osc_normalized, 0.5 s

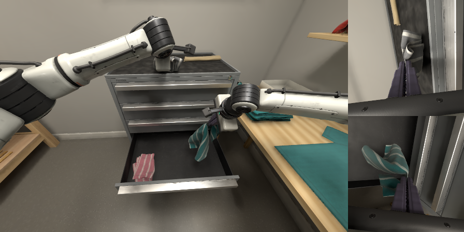R 546 -203 799, 53 0 -85, 85 1 53, 2. L 719 7 1048, 93 -3 -37, -37 -1 -93, 3. Base. Head -3 40. Camera 155 -4 1178, 77 -4 -64, -5 -100 0

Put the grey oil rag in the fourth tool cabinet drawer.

[0.000, 0.000, 0.000, 0.000, 0.000, 0.000, 0.95, 0.000, -0.001, 0.026, -0.004, 0.037, -0.002, 0.95, 0.000, 0.000, 0.000, 0.000, 0.000]
